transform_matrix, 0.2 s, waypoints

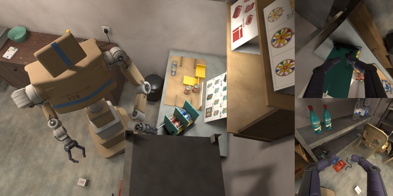R 334 -251 989, 85 11 -52, 17 -98 6, 40, tips 0 -29 146, 0 28 147. L 425 311 981, 24 56 -79, -94 -9 -34, 13, tips 0 15 146, 0 -15 147. Base. Camera 721 95 2306, -38 21 -90, 50 87 -1
right matrix: 0.506 0.167 0.846 0.334 0.136 -0.984 0.113 -0.251 0.852 0.057 -0.521 0.989; gripper: 0.040; thumb: 0.000 -0.029 0.146; index: 0.000 0.028 0.147
left matrix: 0.262 -0.936 0.236 0.425 -0.823 -0.089 0.562 0.311 -0.505 -0.341 -0.793 0.981; gripper: 0.013; thumb: 0.000 0.015 0.146; index: 0.000 -0.015 0.147
base: 0.000 0.000 0.000

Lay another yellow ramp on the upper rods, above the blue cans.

right matrix: 0.506 0.167 0.846 0.334 0.135 -0.984 0.114 -0.252 0.852 0.057 -0.520 0.989; thumb: 0.000 -0.028 0.146; index: 0.000 0.028 0.146
left matrix: 0.266 -0.935 0.235 0.433 -0.823 -0.093 0.561 0.305 -0.502 -0.342 -0.794 0.969; index: 0.000 -0.014 0.147
